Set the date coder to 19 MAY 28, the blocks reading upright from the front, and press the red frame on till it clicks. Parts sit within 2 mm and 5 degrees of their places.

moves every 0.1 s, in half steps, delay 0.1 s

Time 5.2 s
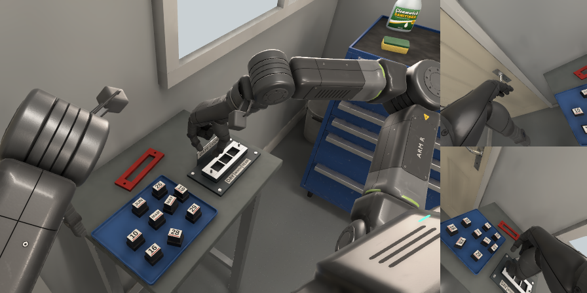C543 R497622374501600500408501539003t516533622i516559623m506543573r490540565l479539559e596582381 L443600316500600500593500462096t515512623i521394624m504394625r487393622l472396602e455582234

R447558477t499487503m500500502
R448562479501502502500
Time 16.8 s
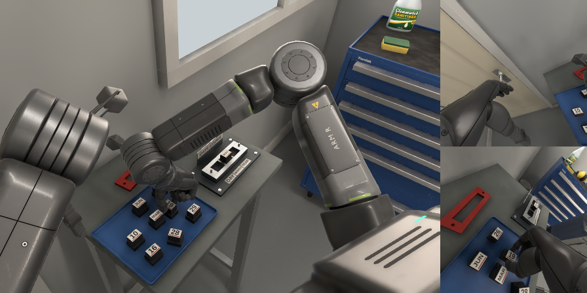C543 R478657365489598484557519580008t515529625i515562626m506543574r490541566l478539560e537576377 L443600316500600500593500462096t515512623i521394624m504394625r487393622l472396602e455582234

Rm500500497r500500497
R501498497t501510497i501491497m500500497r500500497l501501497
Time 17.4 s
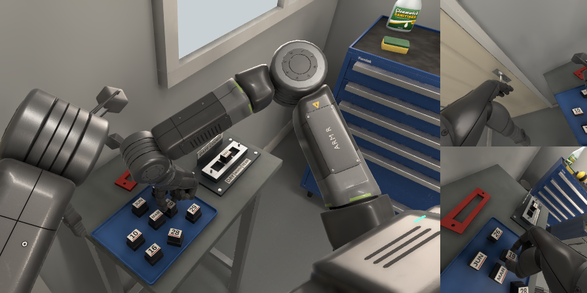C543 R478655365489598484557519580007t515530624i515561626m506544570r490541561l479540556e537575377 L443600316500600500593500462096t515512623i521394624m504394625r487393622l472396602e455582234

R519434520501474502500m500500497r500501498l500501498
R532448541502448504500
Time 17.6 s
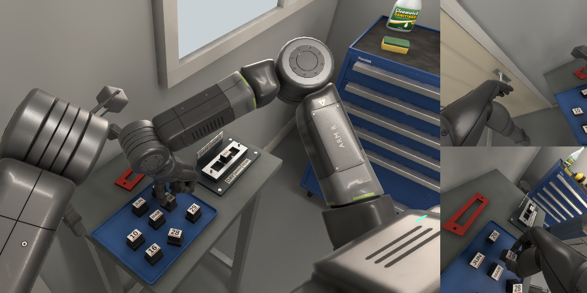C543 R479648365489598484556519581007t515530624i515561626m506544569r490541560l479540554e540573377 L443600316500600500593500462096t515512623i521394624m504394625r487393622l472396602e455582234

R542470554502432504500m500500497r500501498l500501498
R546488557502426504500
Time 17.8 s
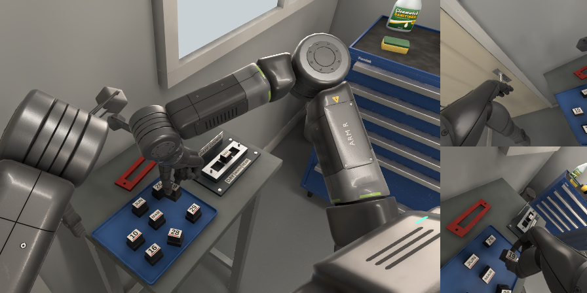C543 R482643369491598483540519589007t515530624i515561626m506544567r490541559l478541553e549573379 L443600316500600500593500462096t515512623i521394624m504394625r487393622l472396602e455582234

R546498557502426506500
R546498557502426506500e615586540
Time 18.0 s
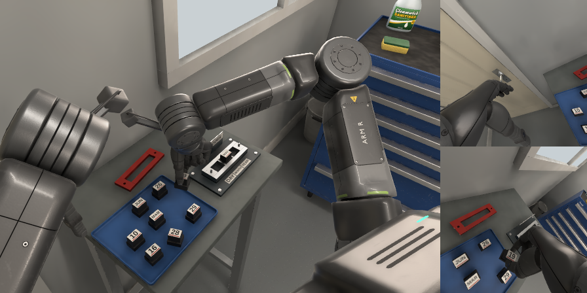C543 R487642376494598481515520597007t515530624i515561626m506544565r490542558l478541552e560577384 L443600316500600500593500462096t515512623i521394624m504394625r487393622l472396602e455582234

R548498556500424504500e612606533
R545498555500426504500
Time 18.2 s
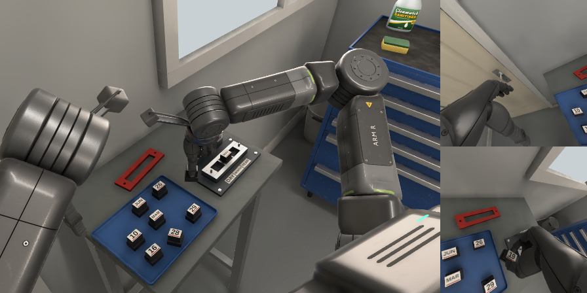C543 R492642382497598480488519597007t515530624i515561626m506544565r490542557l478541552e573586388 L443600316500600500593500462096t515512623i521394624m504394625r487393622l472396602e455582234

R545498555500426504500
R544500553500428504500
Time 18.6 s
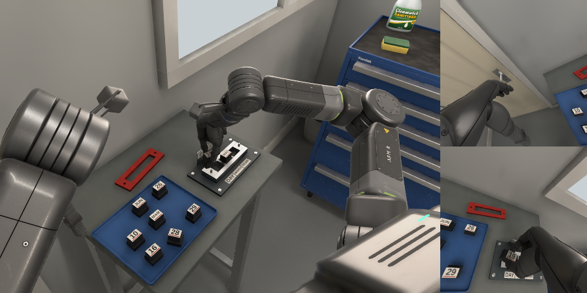C543 R502642394504598479439519577007t515530624i515561626m506544565r490542557l478541552e591610391 L443600316500600500593500462096t515512623i521394624m504394625r487393622l472396602e455582234

R521530524500464500500
R511538511501482502500
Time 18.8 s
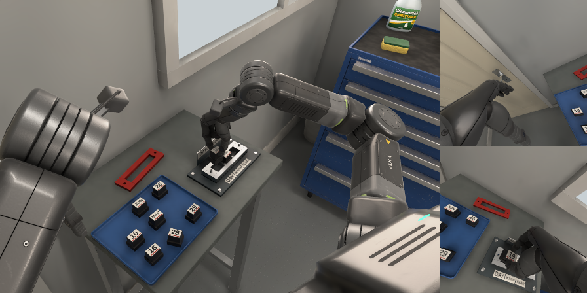C543 R505644399508598480425519563007t515530624i515561626m506544565r490542557l478541552e594617390 L443600316500600500593500462096t515512623i521394624m504394625r487393622l472396602e455582234

R505530502
R502518499502498499500
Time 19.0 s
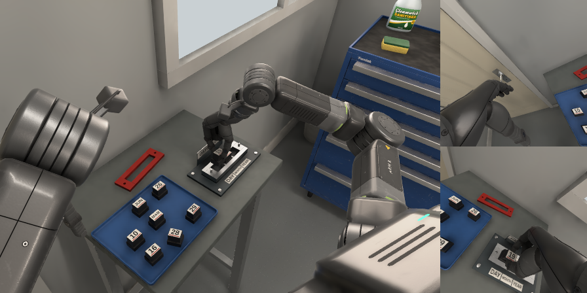C543 R506649400509598480420519556007t515530624i515561626m506544565r490542557l478541552e596623389 L443600316500600500593500462096t515512623i521394624m504394625r487393622l472396602e455582234

R501506497
hold
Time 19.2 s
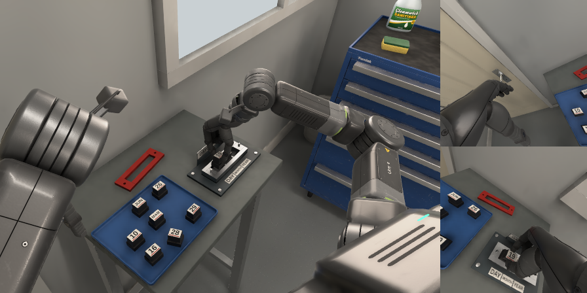C543 R507650401509598481419519556007t515530624i515561626m506544565r490542557l478541552e596623389 L443600316500600500593500462096t515512623i521394624m504394625r487393622l472396602e455582234

hold
R501502497502500506500
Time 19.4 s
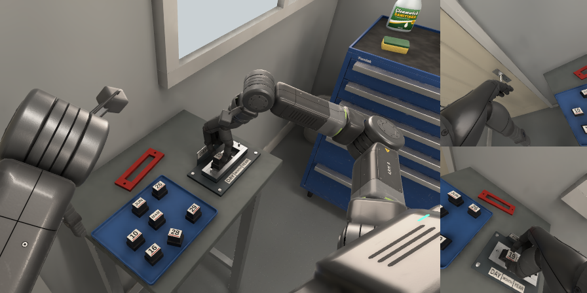C543 R507651401510598481419519556007t515530624i515561626m506544565r490542557l478541552e596623389 L443600316500600500593500462096t515512623i521394624m504394625r487393622l472396602e455582234

R501506497506500508500
R501504497505500507500
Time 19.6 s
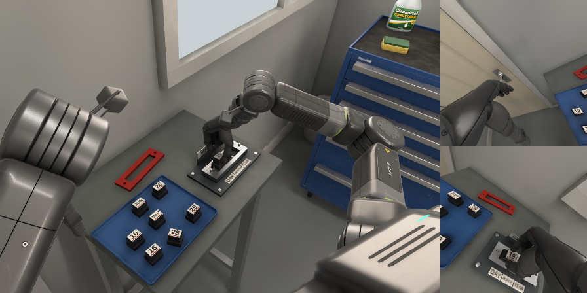C543 R506651401508598481419517556007t515530624i515561626m506544565r490542557l478541552e597625389 L443600316500600500593500462096t515512623i521394624m504394625r487393622l472396602e455582234

R501502497
R502502499502500499500
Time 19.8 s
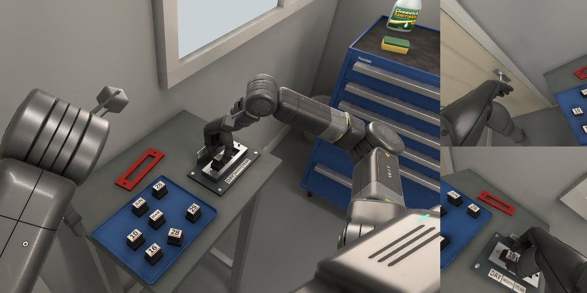C543 R506652401506598483419514556007t515530624i515561626m506544565r490542557l478541552e597627388 L443600316500600500593500462096t515512623i521394624m504394625r487393622l472396602e455582234

R502502499504500498500
R500502496508500494500
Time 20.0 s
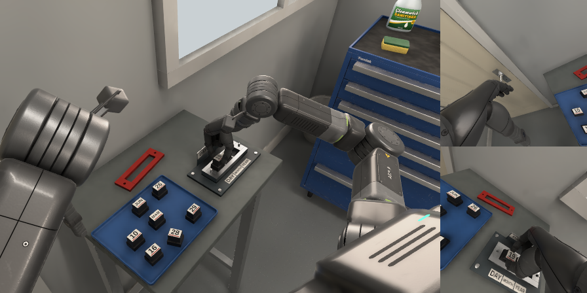C543 R507653401506599484419514557007t515530624i515561626m506544565r490542557l478541552e598628388 L443600316500600500593500462096t515512623i521394624m504394625r487393622l472396602e455582234

R499504492512500493500
R497506493510500493500
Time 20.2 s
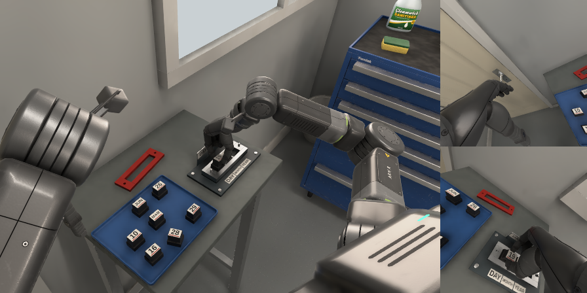C543 R507653401507599486419514557007t515530624i515561626m506544565r490542557l478541552e597627388 L443600316500600500593500462096t515512623i521394624m504394625r487393622l472396602e455582234

R498510494508500494500
R500508496
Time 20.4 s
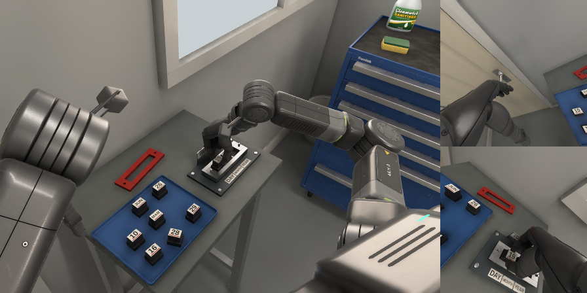C543 R506654400510599490419514557007t515530624i515561626m506544565r490542557l478541552e597625389 L443600316500600500593500462096t515512623i521394624m504394625r487393622l472396602e455582234

R500504496
hold
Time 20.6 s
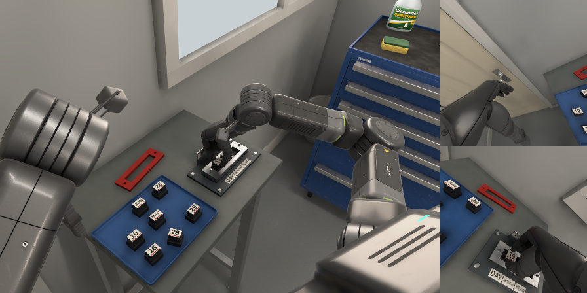C543 R506655400511599492420514558007t515530624i515561626m506544565r490542557l478541552e597624389 L443600316500600500593500462096t515512623i521394624m504394625r487393622l472396602e455582234

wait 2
Rt501504499i501495499
Rt501500500i500500501
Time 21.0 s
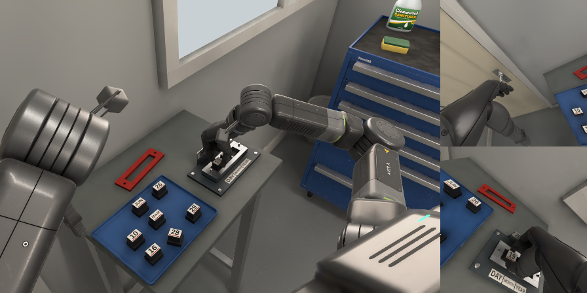C543 R506655400511599492419514558008t515530624i515562626m506544565r490542557l478541552e597624389 L443600316500600500593500462096t515512623i521394624m504394625r487393622l472396602e455582234

Rt500499500i500501500
Rt500498500i500502499
Rt500498500i500502499
Rt500497500i499503500
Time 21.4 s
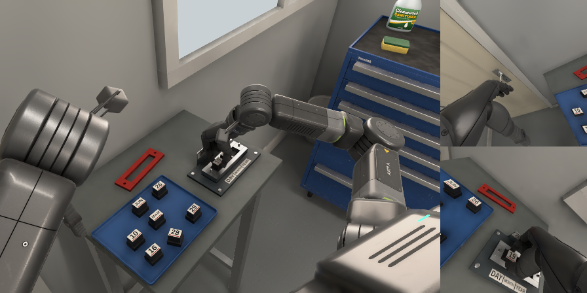C543 R506656400511599492419514558010t515528625i515563626m506544565r490542557l478541552e597624389 L443600316500600500593500462096t515512623i521394624m504394625r487393622l472396602e455582234

Rt500495500i499507500m500500502r500500502l500499502
Rt500497500i500505500m500500504r500500504l500499504
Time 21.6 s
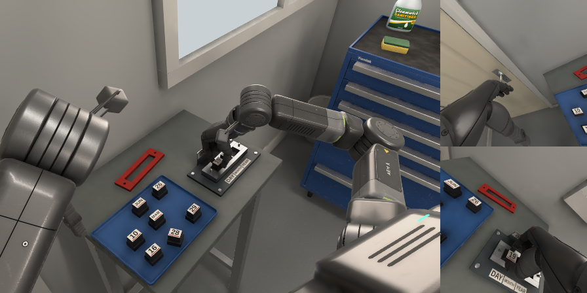C543 R506656400511599492419514558012t515527625i515564626m506544565r490542557l478541552e597624389 L443600316500600500593500462096t515512623i521394624m504394625r487393622l472396602e455582234

Rr500499503l500499503
Rr500498504
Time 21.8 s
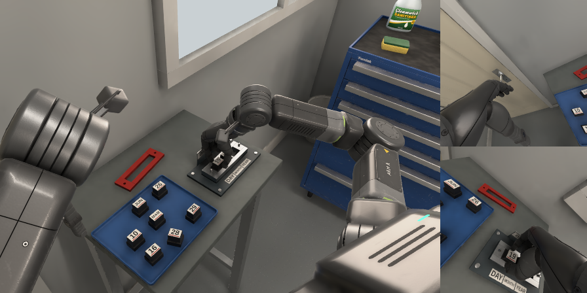C543 R506656400511599492419514558017t515524625i515569626m506543567r490541559l478540554e597624389 L443600316500600500593500462096t515512623i521394624m504394625r487393622l472396602e455582234

R502494499m500500502r500498503l501500502
R502492499m500500502r500499503
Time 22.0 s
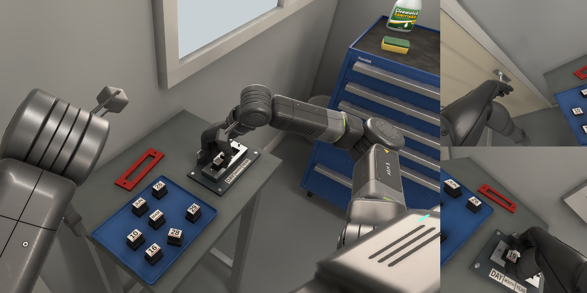C543 R506656400511599492419514558018t515524625i515570626m506543569r490540562l478540555e597624389 L443600316500600500593500462096t515512623i521394624m504394625r487393622l472396602e455582234

R500476496500502500500m500500502r500500502
R499452494m500500502l500500502
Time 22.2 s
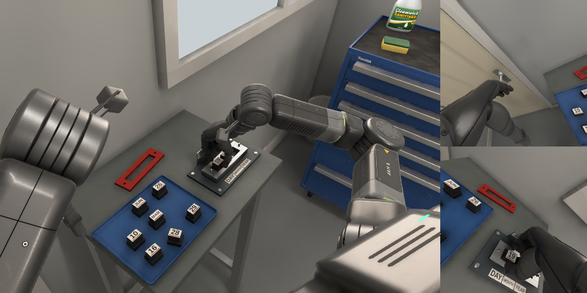C543 R506655400511599492419514558018t515524625i515570626m506543570r490539564l479540557e597624389 L443600316500600500593500462096t515512623i521394624m504394625r487393622l472396602e455582234

R489446470503516501500m500500502r500501501
R473462427503544503500m500500502r500501501
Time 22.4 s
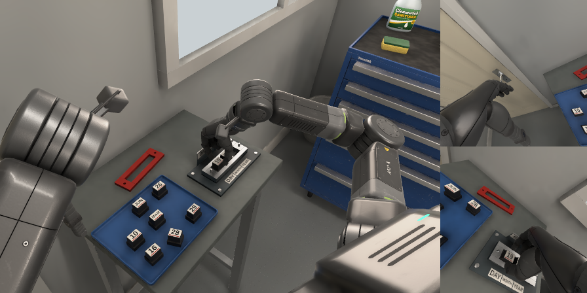C543 R506651400511599492420514558018t515524625i515570626m506543571r490539565l479540558e596622390 L443600316500600500593500462096t515512623i521394624m504394625r487393622l472396602e455582234

R460480395504562505500m500500502l500499501e441380510
R457490388507566506500m500500502
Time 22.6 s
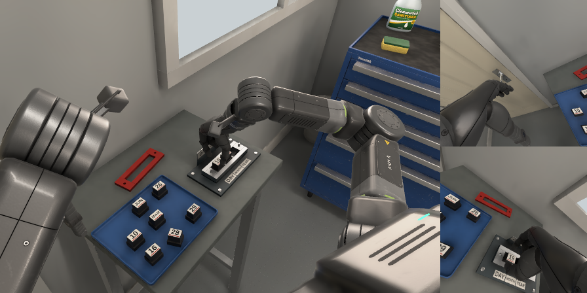C543 R503647393509599492429512569018t515524625i515570626m506543572r490540565l478540559e593614391 L443600316500600500593500462096t515512623i521394624m504394625r487393622l472396602e455582234

R457496388507566506500
R456496386506570504500
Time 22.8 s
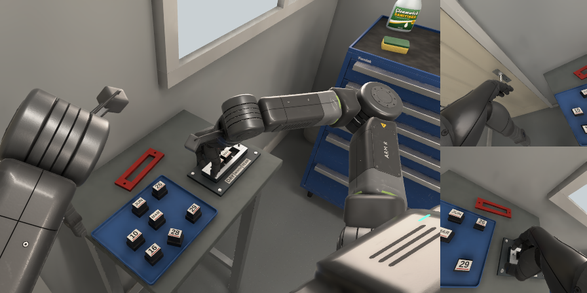C543 R499646382506600493447509584018t515524625i515570626m506543573r490540566l478539559e584599391 L443600316500600500593500462096t515512623i521394624m504394625r487393622l472396602e455582234

R454498382506572504500e327374437
R455498384508570503500e327408419
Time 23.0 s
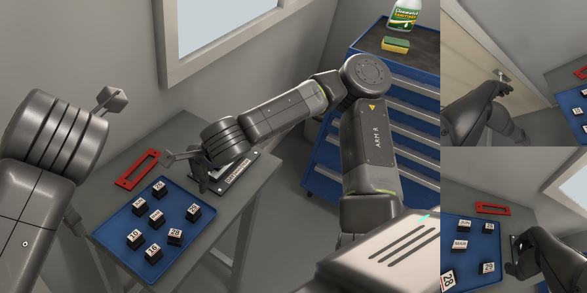C543 R493646367502600495476505597018t515524625i515570626m506543574r490540566l478539560e558576383 L443600316500600500593500462096t515512623i521394624m504394625r487393622l472396602e455582234

R460504395507562501500e344446419
R467516418504548500500e374502449
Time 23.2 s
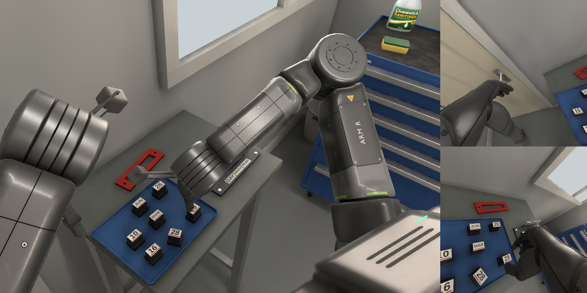C543 R489646358501600497495503600018t515524625i515570626m506543574r490540566l478539560e549571378 L443600316500600500593500462096t515512623i521394624m504394625r487393622l472396602e455582234

R479528446503532501500e410554493
R492530475501518502500e448558511
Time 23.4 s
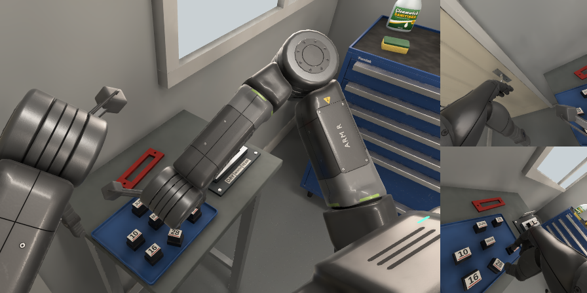C543 R485648348500600500513500599018t515524625i515570626m506543574r490540566l478539560e535570372 L443600316500600500593500462096t515512623i521394624m504394625r487393622l472396602e455582234

R497520493e478534509
R499506498
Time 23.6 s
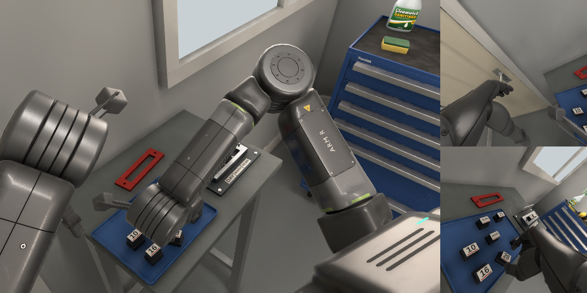C543 R484652345500600501521499598018t515524625i515570626m506543574r490540566l478539560e528577373 L443600316500600500593500462096t515512623i521394624m504394625r487393622l472396602e455582234

hold
hold
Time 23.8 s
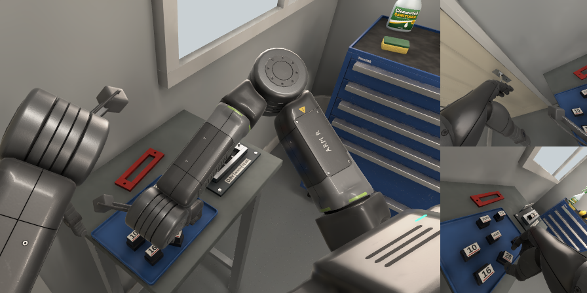C543 R484653346500600500521500598018t515524625i515570626m506543574r490540566l478539560e528578373 L443600316500600500593500462096t515512623i521394624m504394625r487393622l472396602e455582234

R501498497
R502504499t500505500i500495500
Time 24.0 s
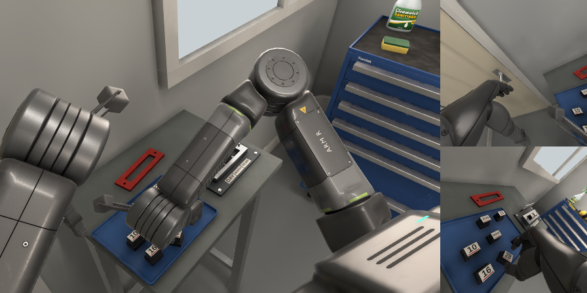C543 R484653345500600500521500598018t515524625i515570626m506543574r490540566l478539560e528578373 L443600316500600500593500462096t515512623i521394624m504394625r487393622l472396602e455582234

R502518499i500494500
R502528499t500505500i500494500
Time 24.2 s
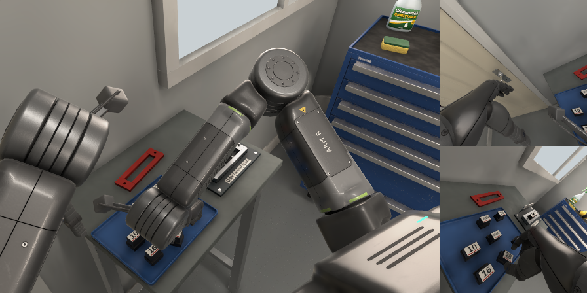C543 R484653345500600500521500598016t515525625i515569626m506543574r490540566l478539560e528578373 L443600316500600500593500462096t515512623i521394624m504394625r487393622l472396602e455582234

R500522500t500505500i500494500e491516504
R502510499t500504500i500494500e496514506
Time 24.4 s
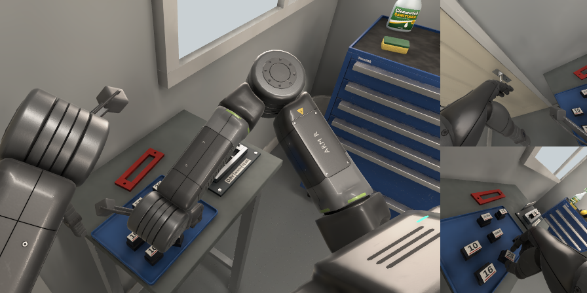C543 R484656346500600500521500598010t515529625i515564626m506543574r490540566l478539560e527579374 L443600316500600500593500462096t515512623i521394624m504394625r487393622l472396602e455582234

R501502497t500501500i500497500
Rt501505498i501494498m500500499l501500499
